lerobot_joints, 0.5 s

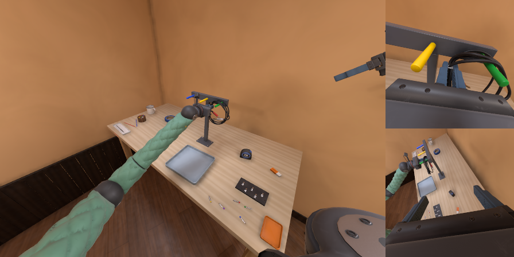R joints 68 131 -53 110 -40 60 -31, 393 -775 549, 73 26 -64, 26 -96 -9, 110. L joints 58 -5 -58 86 -144 35 12, 802 -456 325, 44 -89 -13, -90 -44 -2, 12. Torso joints 669. Camera 141 -46 650, 77 -33 -54, -40 -92 0
{"right_j1.pos": 67.8, "right_j2.pos": 131.0, "right_j3.pos": -53.1, "right_j4.pos": 110.3, "right_j5.pos": -40.4, "right_j6.pos": 60.3, "right_j7.pos": -31.2, "right_grip.pos": 100, "left_j1.pos": 58.1, "left_j2.pos": -5.3, "left_j3.pos": -57.9, "left_j4.pos": 85.8, "left_j5.pos": -143.9, "left_j6.pos": 34.9, "left_j7.pos": 12.2, "left_grip.pos": 11, "t1.pos": 669.4}

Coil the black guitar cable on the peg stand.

{"right_j1.pos": 67.9, "right_j2.pos": 131.1, "right_j3.pos": -53.1, "right_j4.pos": 110.3, "right_j5.pos": -40.4, "right_j6.pos": 60.3, "right_j7.pos": -31.2, "right_grip.pos": 100, "left_j1.pos": 55.9, "left_j2.pos": -1.4, "left_j3.pos": -54.1, "left_j4.pos": 95.9, "left_j5.pos": -143.4, "left_j6.pos": 40.8, "left_j7.pos": 18.5, "left_grip.pos": 0, "t1.pos": 669.6}
